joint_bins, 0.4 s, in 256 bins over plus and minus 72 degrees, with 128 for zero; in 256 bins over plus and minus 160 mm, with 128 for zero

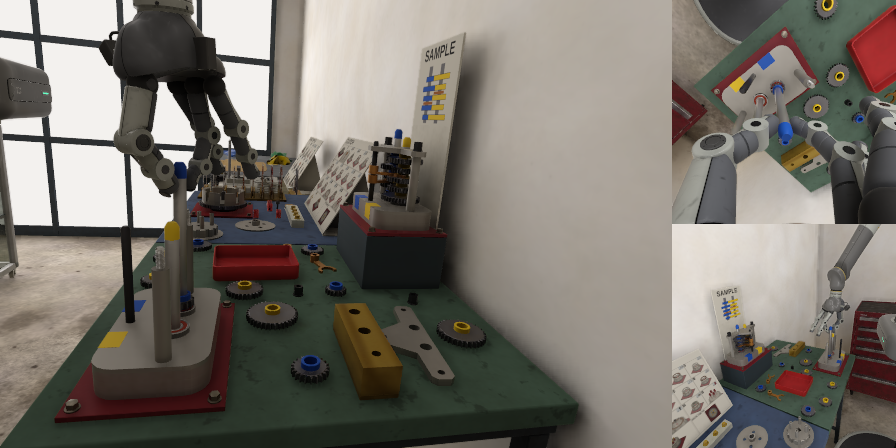R joints 69 15 35 138 -17 33 -77, 362 -193 222, 6 5 -100, 76 65 8, 9, tips 0 -17 175, 30 94 176, 0 15 177, -30 99 175. Torso joints 886. Base. Camera 356 -711 300, 37 89 -25, 93 -37 8

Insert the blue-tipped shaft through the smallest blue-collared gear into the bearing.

126 131 126 128 126 125 132 0 128 128 128 128 128 128 128 128 128 128 128 128 128 128 128 128
